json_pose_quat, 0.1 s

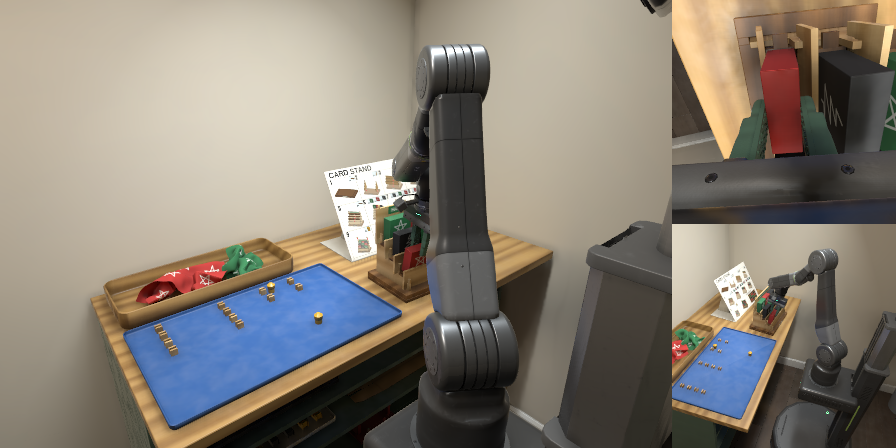R 445 -312 130, 15 -1 -99, 99 -7 15, 26. Base. Camera -268 495 618, 75 -56 -36, -60 -80 -2
{"arm": {"position": [0.445, -0.312, 0.130], "rotation": [0.054, 0.731, 0.678, 0.054], "gripper": 0.026}, "base": [0.000, 0.000, 0.000]}

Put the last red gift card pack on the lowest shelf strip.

{"arm": {"position": [0.446, -0.311, 0.129], "rotation": [0.054, 0.731, 0.677, 0.060], "gripper": 0.041}}
